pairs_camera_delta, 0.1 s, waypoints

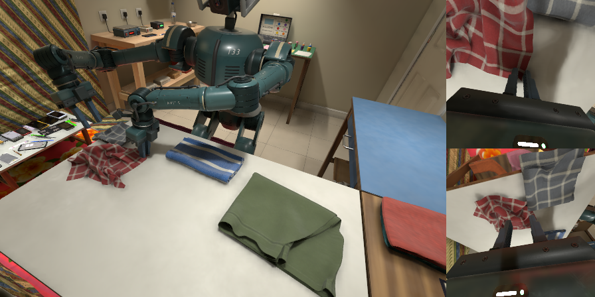R -443 -91 712, 28 83 48, 39 -55 73, 36. L -282 14 755, -19 76 62, 39 -52 76, 13. Base. Camera 1275, 7 -78 -62

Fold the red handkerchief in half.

R: position x=+0 y=+0 z=+0 rotation rx=+0.1 ry=-0.3 rz=+0.3 | L: position x=+1 y=+2 z=+1 rotation rx=-0.5 ry=-0.1 rz=+0.0 grip=-4 | base forward=+0 left=+0 turn_left=+0.0
